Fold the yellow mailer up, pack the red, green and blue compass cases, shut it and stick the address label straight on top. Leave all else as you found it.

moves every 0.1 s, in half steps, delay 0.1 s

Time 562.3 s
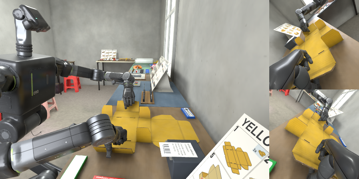C517 R481601385504598520519479596026t517519607i516575607m506544575r490540566l479539560e406569325 L489601482500598480498520598025t516482607i516425607m506456575r490460566l479461560e428561559

R501448531480500504500 L495450469521500500500
R502450538473500505500t499501499 L494450463525500500500
R502456546469500505500 L494454455530500502500e551456459
R502462551467500506500 L496460450534500500500t500499499
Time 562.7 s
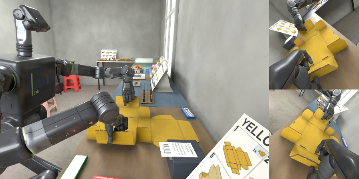C517 R481592391501600506519494598026t516519607i516575607m506544575r490540566l479539560e414563327 L488592476500600494498506600025t517481606i516425607m506456575r490460566l479461560e434556555

R502468555467500506500t500501499 L495468444534500500500
R501478549471500504500t501501499 L494480451530500500500
R497498504488500502500 L496500497513500500500t500499500
R494520454508500498500 L500518547493500499500
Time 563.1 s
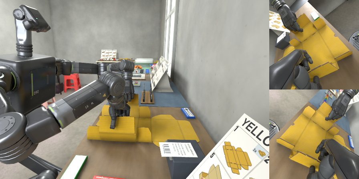C517 R482586401497599483519517597025t516519606i516575607m506544575r490540566l479539560e427556337 L487586466500599517499483599025t517481606i516425607m506456575r490460566l479461560e445547543

R490540430519500497500 L503538571481500499500t500499500
R491546432519500497500t501500500 L502546567481500499500
R496532446514500497500 L501534554486500499500
R496508459510500497500 L503510544488500499500
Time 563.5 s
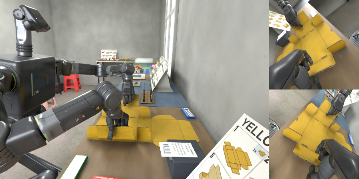C517 R481593390498600492519508598024t517520605i516575607m506544575r490540566l479539560e417560329 L488592478500600509499491600024t517480606i516425607m506456575r490460566l479461560e437552552

R496472462510500497500 L504472541491500500500e481488524
R496442462508500498500t500499501e485474481 L502442538491500500500t500501500e486474521
R497416481508502498500e501466488 L499414516491498500500
R501404511508506498500t499500500e516468501 L498404488491494500500
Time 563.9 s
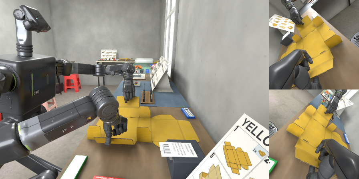C517 R480589381500600499519501598025t517520606i516575607m506544575r490540566l479539560e412559324 L489589486500600501499499600024t517480606i516425607m506456575r490460566l479461560e433551558

R507414548504516500500t499500500e528474515 L499414451496484500500
R511430571503524501500 L498432428498476501500
R506462554502518499500 L499460446500482500500
R500486521500508500500
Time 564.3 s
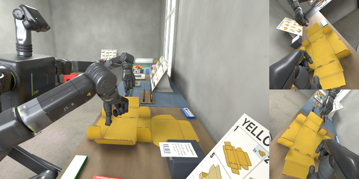C517 R482572389501600503529497596025t516519606i516575607m506544575r490540566l479539560e417553326 L489571478500600497488503599025t517481606i516425607m506456575r490460566l479461560e436545555

hold
hold
hold
hold
hold
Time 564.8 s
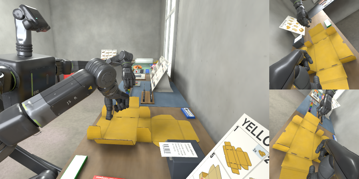C517 R482570392501600503533497594025t516519606i516575607m506544575r490540566l479539560e418553327 L489570475501600497485503599025t517481606i516425607m506456575r490460566l479461560e437544554

R497498499
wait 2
Lt500500501i500500501
Lt501502504i500497506m500500504
Lt503508512i501487514m499495522
Lt500519517i503477516m499472544
Lt497527512i506476510m500448543
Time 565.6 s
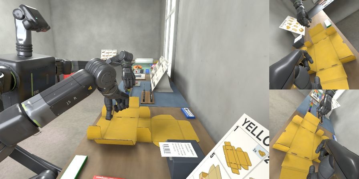C517 R482570392501600503533497594025t516519606i516575607m506544575r490540566l479539560e418553327 L489570475500600497485503599030t518484611i516420615m506457582r490460566l479461560e437544554

Lt497521505i506484502m501445525
Lt498512500i504495500m501467506
Li502498499m501484500
hold
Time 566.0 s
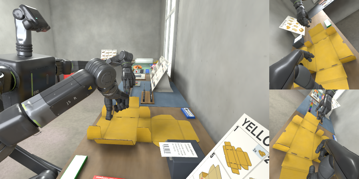C517 R482570392501600503533497594025t516519606i516575607m506544575r490540566l479539560e418553327 L489570475500600497485503599096t516510624i523395624m506400625r490460566l479461560e437544554

hold
hold
Rt500499504i500503506m500500504
Rt502491513i501513515m499505522
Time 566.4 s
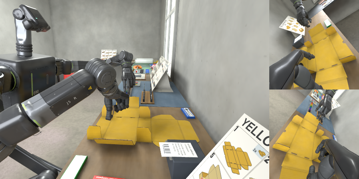C517 R482570392501600503533497594025t516519606i516575608m506544575r490540566l479539560e418553327 L489570475501600497485503599096t516512623i523398626m506394625r490460566l479461560e437544554

Rt501480517i503523516m499528543
Rt497473512i505524509m501552543
Rt498478504i503514502m501551526
Rt499489500i504503501m501536507
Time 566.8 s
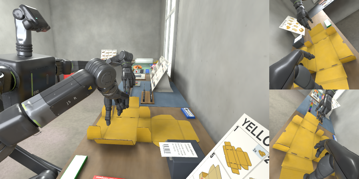C517 R482570392501600503533497594082t516495624i520602625m506581623r490540566l479539560e418553327 L489570475501600497485503599096t516512623i523398626m506394625r490460566l479461560e437544554

Rt500496499i503502500m501517500
hold
Rm500503500
hold
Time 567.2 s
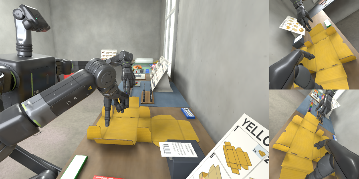C517 R482570392501600503533497594096t515488623i523605624m507606625r490540566l479539560e418553327 L489570475501600497485503599096t516512623i523398626m506394625r490460566l479461560e437544554

R514500506502498504500t500504501i500496501m500495500 L482500496498502492500t499491501i500502500m500504500
R557502522504492512500t500510501i500490501m500489500 L442506485492508472500t499486501i500507500m500510500
R588506535503486519500t500511501i500488501m500488500 L411510477488514456500t500485501i501508499m500512500
R590506538503486519500t500513500i500489500m500488500 L409510478488516456500t500488500m500512500
